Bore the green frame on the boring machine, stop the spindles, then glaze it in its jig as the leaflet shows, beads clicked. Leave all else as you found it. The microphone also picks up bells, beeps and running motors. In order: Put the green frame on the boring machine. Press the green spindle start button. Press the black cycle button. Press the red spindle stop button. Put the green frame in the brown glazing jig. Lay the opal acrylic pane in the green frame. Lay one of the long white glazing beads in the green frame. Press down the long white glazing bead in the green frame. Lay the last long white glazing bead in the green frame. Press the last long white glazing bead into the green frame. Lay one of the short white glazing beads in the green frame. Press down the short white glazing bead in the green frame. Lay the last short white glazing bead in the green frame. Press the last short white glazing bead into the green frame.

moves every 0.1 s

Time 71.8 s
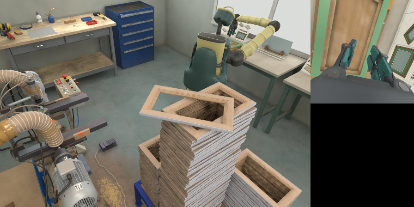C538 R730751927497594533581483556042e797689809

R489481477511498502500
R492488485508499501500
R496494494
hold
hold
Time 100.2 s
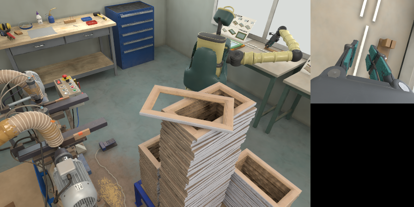C538 R828762863479591537582496556033e824728723

R511530491498500502500
R509531492499500502500
R504526496499500502500
R500521500
R498512501
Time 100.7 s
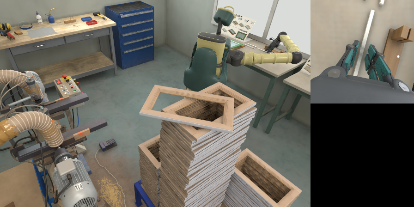C538 R831777860476591535582500557028e825732721

hold
hold
hold
R500499501500500500472
hold
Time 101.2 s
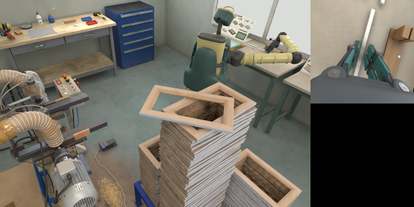C538 R831777860476591535582500557013e824732721

hold
hold
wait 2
R498497501
R494487503
R489475506
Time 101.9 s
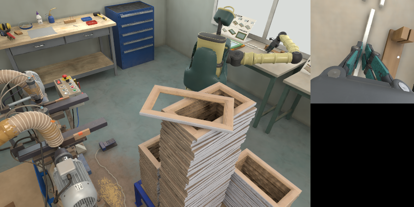C538 R830775861476591535583500556010e825732722

R481464510
R473461514e501489515
R464472519
R456487523499500499500
R451495525
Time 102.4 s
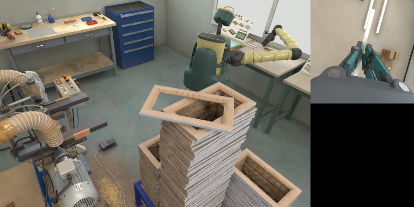C538 R814759870477591534583500556010e825725730

R450499525
R452500524500499500500
R452500525
R450500526
R450500525e497489534
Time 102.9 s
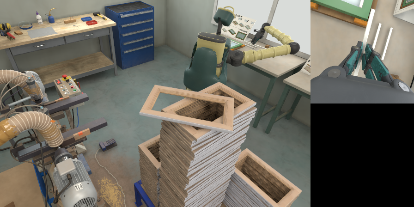C538 R787759883477592533582500557010e825718746

R451501524500500500500e496491536
R451501525500499500500e495490538
R451500525
R452499525500500500500
R452500525
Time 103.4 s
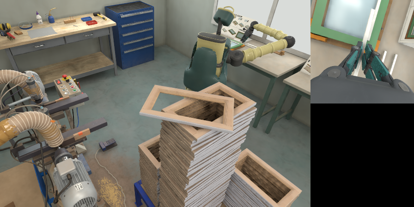C538 R760760897477592532582500558010e821711768

R451500525500499500500
R451500525
R452500525500500500500e483490543
R452501525500500500500e481491544
R451501525e478490544
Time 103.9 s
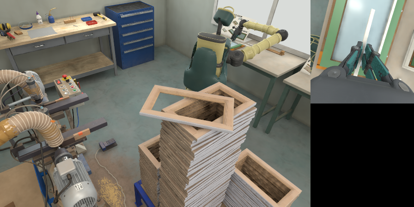C538 R733761911477592531581500558010e812704792

R451499524500499499500e476489543
R451499524
R452500525500500500500
R454501523
R463500519500500500500
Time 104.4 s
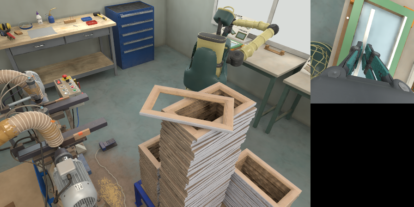C538 R707761924478593530581500559010e798698815

R474500513
R487500506
R496500502
hold
hold
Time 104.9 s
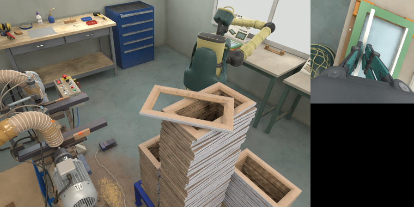C538 R700761928478593530581500559010e793697821

R497509502
R495517503
R495519503
R497514501
R496507498
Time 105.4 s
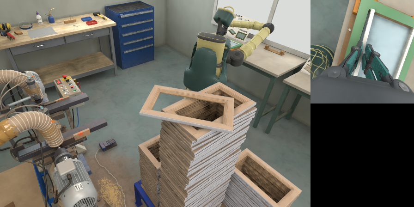C538 R698768929478593530581500559010e792700824

R494502497
R493500500
R495501504
R497504503502500502500
R498506502505500504500
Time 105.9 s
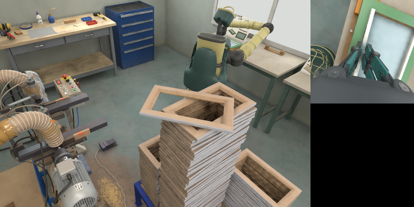C538 R696769929478593531581500558010e791700825

R498505500505501503500
R497501499502503501515
R496500500500503500508
hold
hold
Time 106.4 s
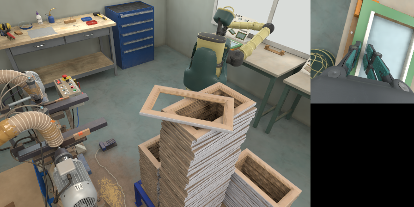C538 R695770929477591534583500556019e792700824

R501500499
R505498494
R509495488
R510494486
R508495488
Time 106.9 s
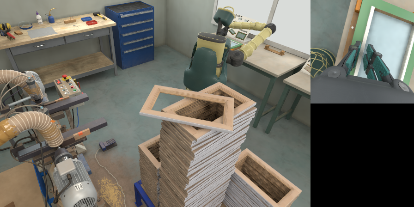C538 R698769924477591535583500556019e795699819

R505497494
hold
hold
R499500500500500500481
hold
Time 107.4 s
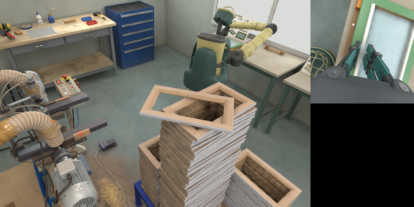C538 R699768923477591535583500556015e797699817

hold
hold
R500500500
R500503500
R500507500
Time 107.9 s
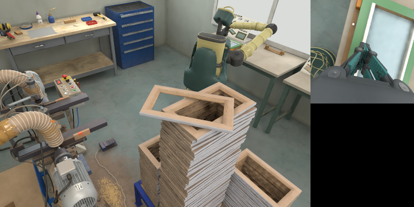C538 R699769923477591535583500556000e797699817

R500509500
R500508500
R500507500
hold
hold
R500494500
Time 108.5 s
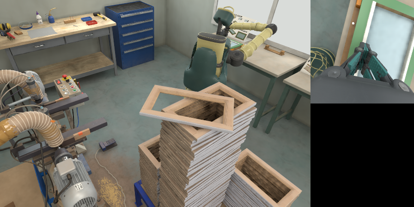C538 R699770923477591535583500556000e797700818

R503482499500500500524
R517473496
R532474492e518501474
R543486489500499500500
R548498489
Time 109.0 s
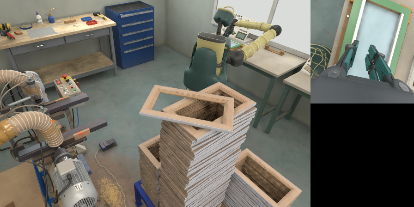C538 R715760919477591535583499556030e803699807

R550502488500499499500
R550502488
R550501488500500499500
R550502488
R550502488501500499500
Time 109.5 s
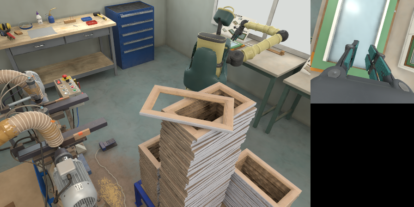C538 R742761912477591536582498557030e814706788

R550502488
R549502488500500499500
R550502488e511514473
R550502488500499498500e510514474
R551502488e509513474
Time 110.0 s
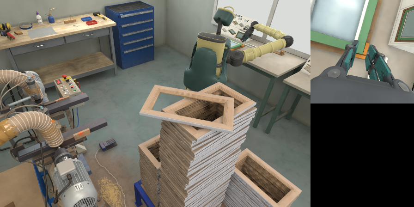C538 R770762905478591537581496558030e821713771

R548501489
R545501489500500499500
R536501491
R526501494
R513501497500500499500
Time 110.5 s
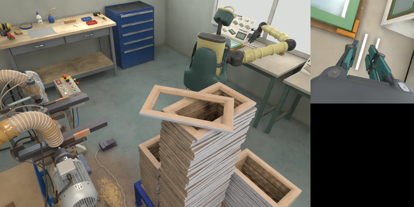C538 R790763901479591537581495558030e824717761

hold
hold
hold
R499508504499501501503
R499517507498501502500
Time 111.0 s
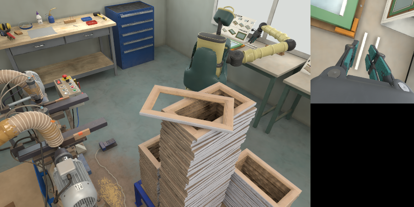C538 R791765901479591536582496557033e824718761

R498523509498501503500
R497523509499501503495
R497521506
R498518504
R499513502
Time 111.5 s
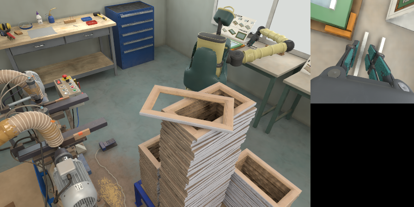C538 R790777905476591535582500557028e824722766

R499510500
R499506500
hold
hold
R499499500
R499496500
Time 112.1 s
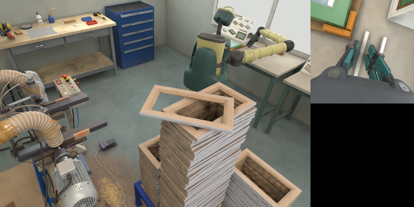C538 R790778905476591535582500557028e824722766

R500495500
hold
hold
R499500500500501500472
hold
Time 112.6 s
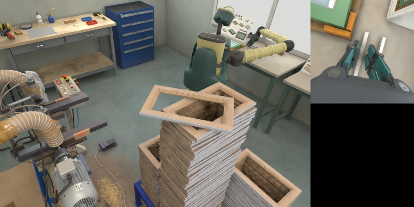C538 R790777905476591535583500556018e824722766

hold
hold
R499498500
R496487502
R492474505
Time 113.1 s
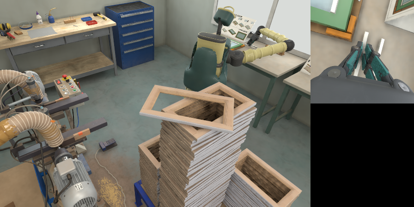C538 R789773906476590535583500556010e824721766

R486463509499502500500e495486511
R478460514499505500500
R469472519499510500500
R463486523499515500500
R462496525498518500500
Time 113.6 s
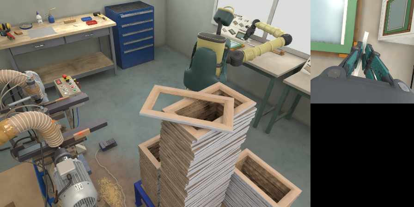C538 R776759914481591537590501543010e819711776

R462499524498519500500
R462501523499519500500
R463500523499518499500
R462500523499518500500
R462500524499518500500e476482536
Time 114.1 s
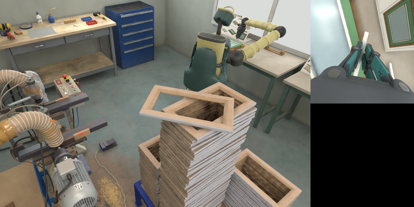C538 R753760928496593538600502505010e809698795

R463500523499518500500
R463500523499519500500
R462500523499519500500
R461500523498518500500
R463501523498518500500
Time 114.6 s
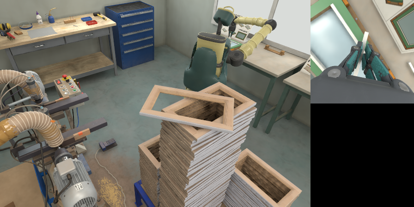C538 R735760940507594534597502474010e791688817

R463500523499518500500
R462500523499518500500
R462500522499518500500
R463501522499518500500
R463500522499518500500
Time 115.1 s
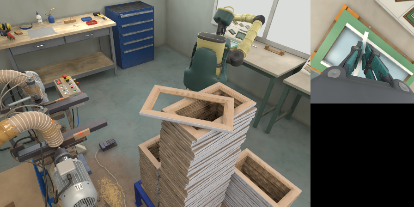C538 R714761952517595527582502442010e768683837

R463500522499518500500
R465500521499517499500
R471501517499513500500
R479500513499509500500
R490500506500505500500
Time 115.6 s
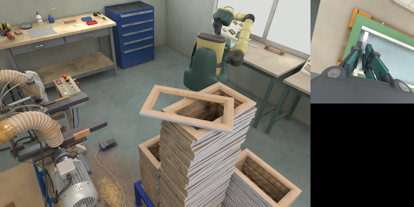C538 R697761963524595518562499421010e747685851

R497500502
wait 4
R500500499
hold
hold
hold
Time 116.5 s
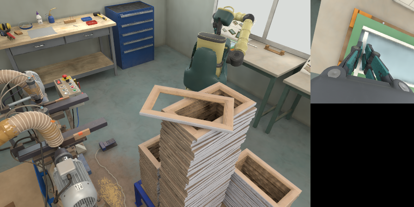C538 R697761963524595518561500421010e746685851

R502508503
R503516506
R502519506
R501514504
R498507504
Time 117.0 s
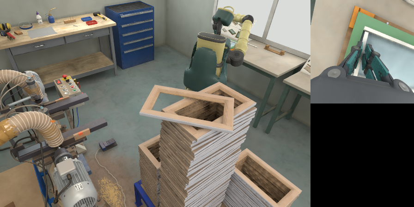C538 R698768965524595518561499421010e745689854

R497502505
R500500505
R503499504
R502500502502500498500
R499502500504500496500
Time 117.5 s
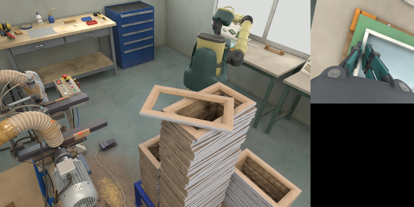C538 R698769967524595518561499421010e744689855

R499503499504500495500
R499503499504499496500
R499503499504499496500
R499502500503500496500
R498501501502503497500
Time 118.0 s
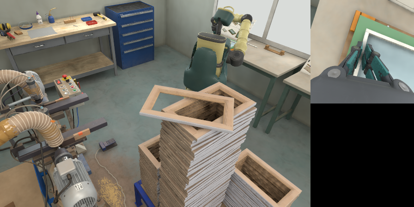C538 R697770967533591525561500421010e741686854

R497500501501506499514
R498499501500504500508
R499500500
hold
R500499500
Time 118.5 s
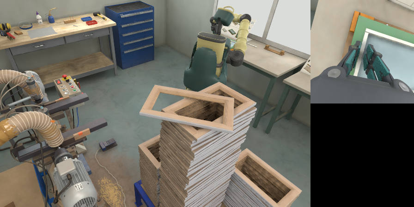C538 R697770967535591524556500417019e739686855

R500495499
R500492499
R500494499
hold
hold
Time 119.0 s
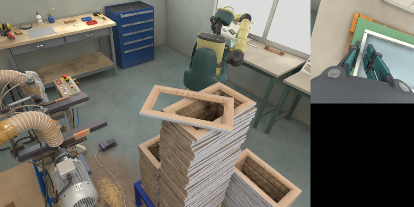C538 R697768967535591524557500418019e739685854

R500500500500500500481
hold
hold
hold
R500501500
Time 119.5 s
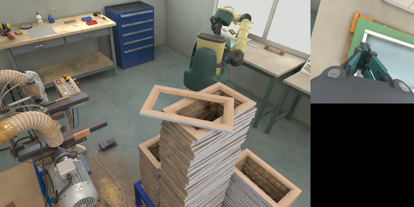C538 R697768967535591524557500418000e739685854

R500505500
R500508500
R500509500
R500506499
R500505499
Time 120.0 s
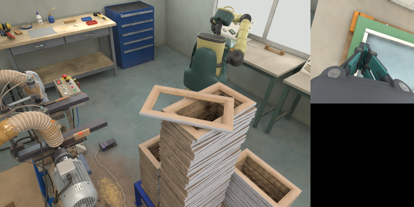C538 R697771967535590524556500417000e739686855

hold
hold
R500492499
R503479498499499500524
R515472492500494500500
R528474484500488499500
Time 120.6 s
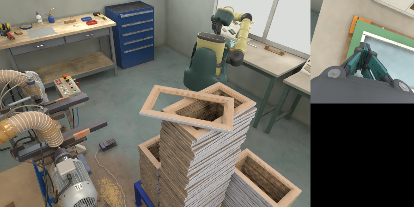C538 R699764965534591525560500420000e742682851

R539485479500484499500
R541496477499482500500
R543501477499482500500
R542501477499482500500
R542501477499482500500
